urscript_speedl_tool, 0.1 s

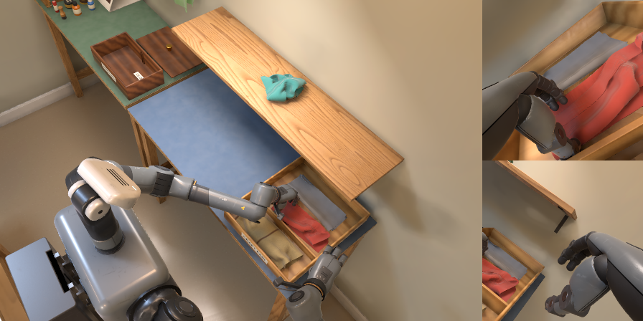R 305 1175 453, 27 86 43, 56 -50 66, 56, tips 17 10 124, 27 83 125, 6 83 124, -16 83 121. L 239 1393 754, 8 100 0, -77 6 -64, 58, tips 18 -7 122, 27 -82 125, 6 -82 125, -16 -82 121. Base. Camera 2259, 4 82 57, 100 -5 0

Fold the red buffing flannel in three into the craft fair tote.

speedl(in_tool([0.000, 0.000, 0.000, 0.00, 0.00, 0.00]), a=5) # right
rq_move(106) # right
set_thumb([0.000, 0.000, 0.000]) # right
set_index([0.000, 0.000, 0.000]) # right
set_middle([0.000, 0.000, 0.000]) # right
set_ring([0.000, 0.000, 0.000]) # right
speedl(in_tool([0.002, -0.012, 0.001, 0.00, 0.00, 0.00]), a=5) # left
rq_move(80) # left
set_thumb([-0.004, -0.062, 0.024]) # left
set_index([0.000, 0.000, 0.000]) # left
set_middle([0.000, 0.000, 0.000]) # left
set_ring([0.000, 0.000, 0.000]) # left
set_base([0.000, 0.000, 0.00])
